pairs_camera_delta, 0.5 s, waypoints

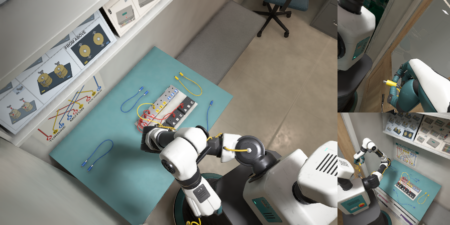R 114 264 720, 10 48 87, 58 69 -44, 2, tips 17 34 106, 19 57 108, 7 45 63, -10 43 56, -22 42 51. Base. Camera 1272, 5 -41 -91

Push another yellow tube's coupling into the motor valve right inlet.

position x=+10 y=-8 z=-9 rotation rx=-0.1 ry=-2.0 rz=+0.9 grip=-2 thumb thumb_x=+1 thumb_y=+3 thumb_z=-1 index index_x=+1 index_y=-4 index_z=-3 middle middle_x=+0 middle_y=-1 middle_z=+3 ring ring_x=+0 ring_y=-1 ring_z=+1 little little_x=+1 little_y=-1 little_z=+2
